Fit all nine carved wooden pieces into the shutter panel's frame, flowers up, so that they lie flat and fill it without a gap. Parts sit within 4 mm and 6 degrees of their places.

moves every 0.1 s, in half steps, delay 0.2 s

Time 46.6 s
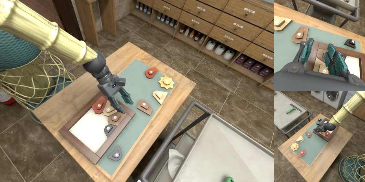C558 R497643320552579466446499416046e393504315

R528498547500464500500
R526500547500462500500
R526500547501462498500
R526500547501464498500
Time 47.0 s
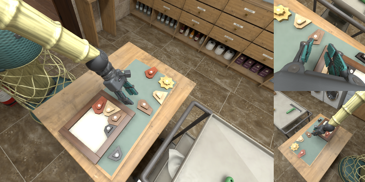C558 R503643331559579482471499404046e394506315

R526500545500464500500
R526498547500464500500e511508503
R526498547502464500500e512512499
R525500543502464500500e515506517
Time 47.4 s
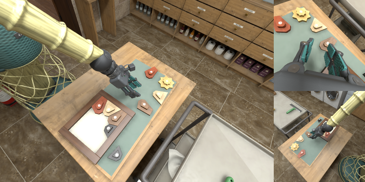C558 R509643341562579498498499400046e396507316

R526502547500462500500
R527498551500462500500
R527498549500464500500
R528500547502464500500
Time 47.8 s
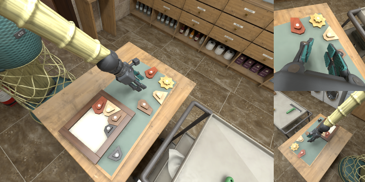C558 R515643351560579516526500403046e401507326

R529500548502464500500
R527500551500464500500
R529500557500464498500
R531500558500464498500
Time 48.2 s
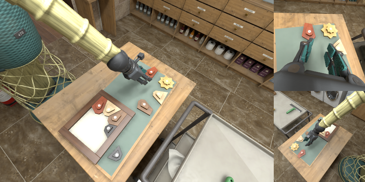C558 R521643362553579532551500414046e407510337

R531502556500464500500
R531508558500466500500
R530512554502468500500
R526520547502474500500
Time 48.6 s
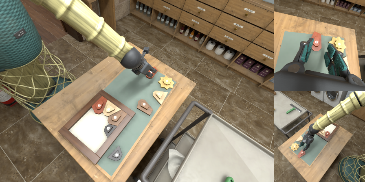C558 R528644375543579545573500431045e414517345

R520524532500480500500
R509524520500486500500e521534493
R504518509501492498500e510522483
R500508500501496498500e504510491
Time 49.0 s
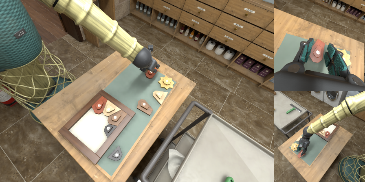C558 R532649383534579551583501444046e420525347

Re501502498
hold
hold
R500504500
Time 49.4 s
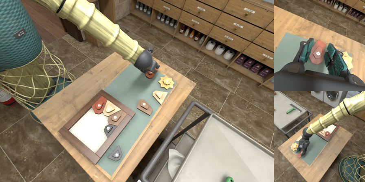C558 R532650383534578553584500446046e420526346

R500506498
R500510500
R500510500500500498500
R500510500
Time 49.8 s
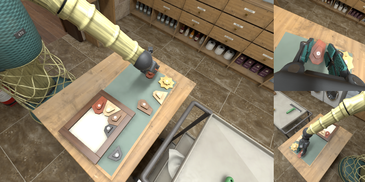C558 R532652383534578553584500446045e421527346

R500510500
R500512500
R500512500
R500508500
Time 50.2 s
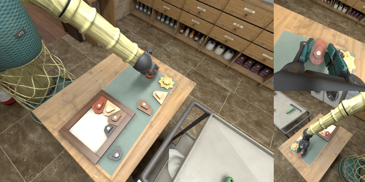C558 R532654383534578552584499446046e421529345

R500504502
hold
R499500502500500500460
R500500500500500500460
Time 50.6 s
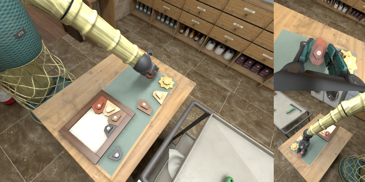C558 R532655383534578552584499446045e422530345

R500500500500500500460
hold
hold
hold
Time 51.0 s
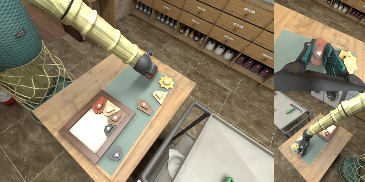C558 R532655383534578553584499446031e422530345

R500482500
R498464499500504500500
R491448488500516500500
R484442477500526500500
R476450461500534500500e456438488
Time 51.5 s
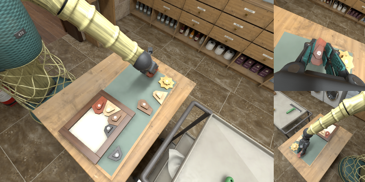C558 R531647381539578550579499439031e419524346

R467468451500536500500
R465482445500536500500
R466492447500536502500
R467498451500538502500
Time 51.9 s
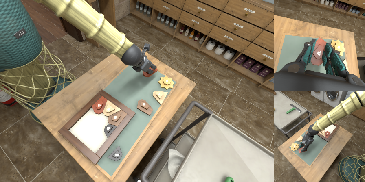C558 R524640370551578537560499420031e409512341

R469498452498538500500
R469498450498538500500
R469500452500538500500
R472500453500538500500
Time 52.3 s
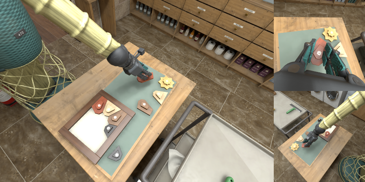C558 R518640361558578523538499407031e403506334

R474500453500536500500
R473500459500536500500
R473500457500538500500
R475498459500538500500
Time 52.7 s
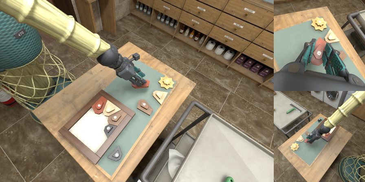C558 R512640350563578506510500401031e397507318

R473500459500538500500
R473500457500538500500
R473500457500538500500
R475500457498538500500
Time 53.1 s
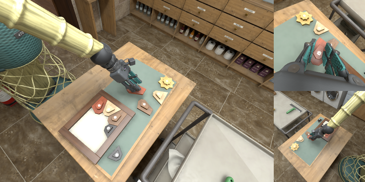C558 R506640341562578488481500402031e395507313

R475500459499538502500
R475500459500538502500
R473500459500538500500
R473500459498538500500e502496510
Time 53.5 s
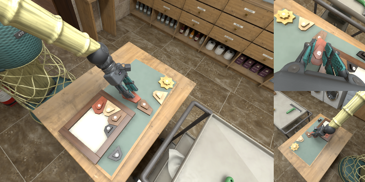C558 R500640331555578471454500411031e394505315

R475500457498538500500
R475500457500538500500
R473498457500538500500
R473498457500538500500
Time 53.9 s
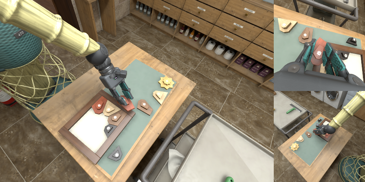C558 R494640322545578457431500428031e394504317

R472500455500536500500e502502500
R472500453500538500500e503504495
R470500454500538500500e503504497
R470500454499538502500e503506495
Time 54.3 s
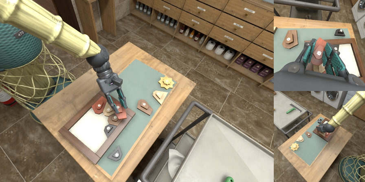C558 R487640311529578445411500454031e394504317

R469498452499538502500
R469500450500538500500
R466500449500538500500
R464500447500538500500e497508480
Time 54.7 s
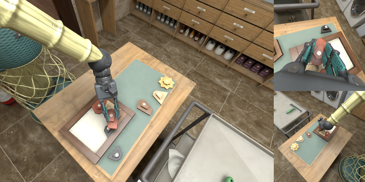C558 R481640301514578439403500477031e394505315

R463504445500538500500e496512474
R463512443500536500500e500514475
R466516449500532500500e503516479
R474522461498526500500e508520483
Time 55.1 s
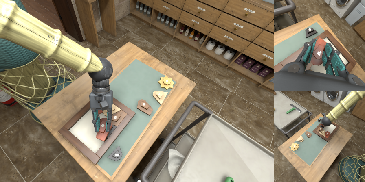C558 R473642289497578438400500505031e393507310

R481530474498520500500
R490528486500514500500
R497518495500508500500
R498508500
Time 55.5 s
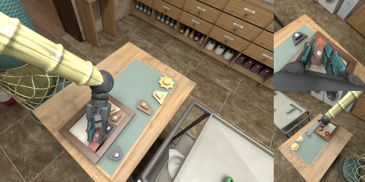C558 R468648282486578439402500522031e396512307

hold
hold
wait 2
R500500502
R500502502
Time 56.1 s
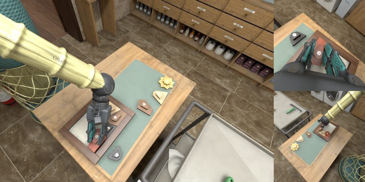C558 R468649282486578439403500522031e396513308

R500506502498500500500
R500508502
R500510502
R500510500
R500510500
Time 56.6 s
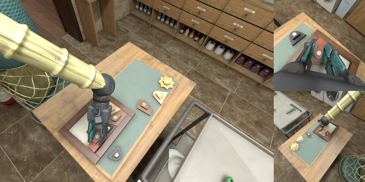C558 R468650283486577438403500522031e398514309

R501508498
R503504497
R501502498
hold
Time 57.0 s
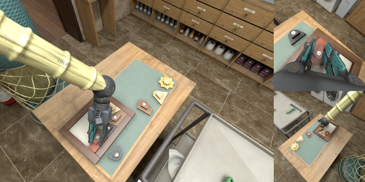C558 R468652282486577438403500522031e399515308

hold
hold
R502500500500500500510
hold
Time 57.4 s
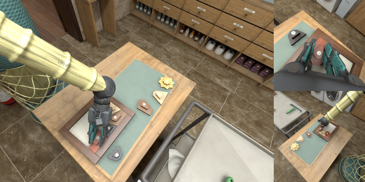C558 R468653282486577438403500522031e399515308

hold
hold
R499498502
hold
hold
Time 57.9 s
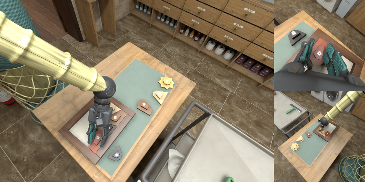C558 R469653282486577438403500522041e399515308

R500500500
hold
R500492500500498500500
R502480500500494500500
R505474497500484500505e482484492
R513478493500474500500e478484487
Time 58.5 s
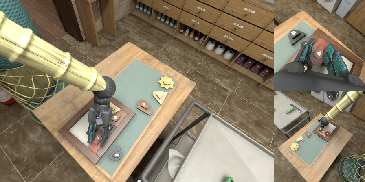C558 R469652282487577438402500521041e398514308

R517486487500468500500
R521490484500466500500
R521492486502464500500
R519494487502462500500
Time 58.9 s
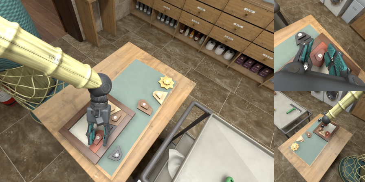C558 R472648280499577437400500501046e393510306

R519496485500462500500e475494473
R519498487500462500500
R520498489502462500500
R520496489502462500500
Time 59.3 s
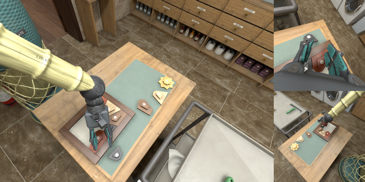C558 R477647276518578440405499470046e388509301

R517498487500462500500
R517500487500462500500e472504464
R518502489502462500500
R520500489502464500500
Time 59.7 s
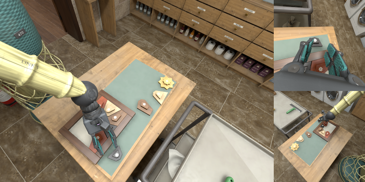C558 R481646273534579448417499444046e383509295

R520500489502464500500
R519502487502462500500
R519504487500462500500
R522504488500464500500
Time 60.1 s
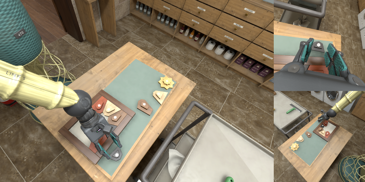C558 R485647271545579459434500425046e378510288

R520506489500468500500
R516508490502472500500e492514477
R511510493502478500500e495514479
R505512495500484500500e499512486
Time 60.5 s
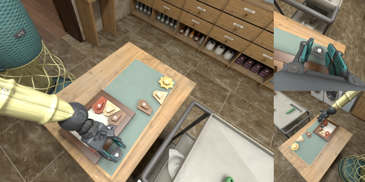C558 R489648268554580472455499411046e377512285

R502508500500490500500e498508492
Re497504497
R501498504
hold
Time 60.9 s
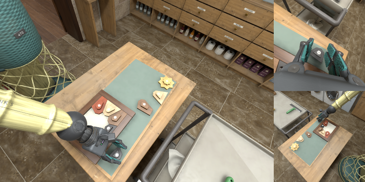C558 R490650267556580479465500406046e377514283

hold
R501502498
R503504497
R503508497
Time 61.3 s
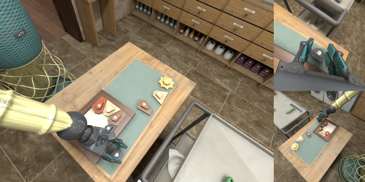C558 R491651267556580479465500406046e377514283

R504510499500500502500
R502510500
R500510502
R498510499
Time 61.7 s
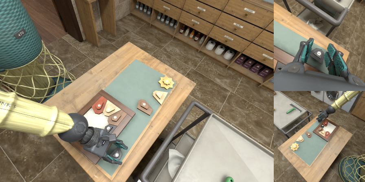C558 R491653267556580479465500406046e379515284

R498510499
R500508502
R501504504
hold
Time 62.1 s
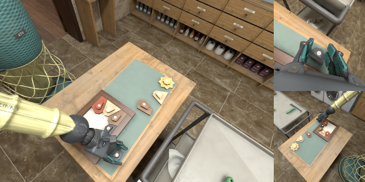C558 R491655267556580479465500406046e379517282

hold
R500500500500498500460
R500500498500500500460
R498498499500500500460
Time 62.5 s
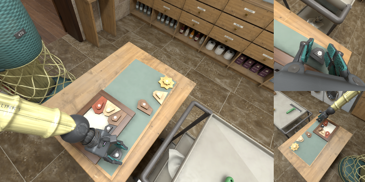C558 R491655267556580479465500406046e379518281

R500500502500500500490
R502500501500500500490
R500500502500500500490
hold
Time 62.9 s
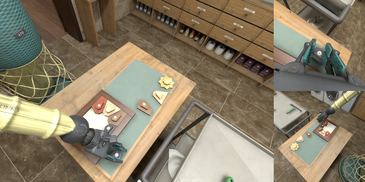C558 R491655267556580479465500406031e379518282

hold
hold
R500500500
hold
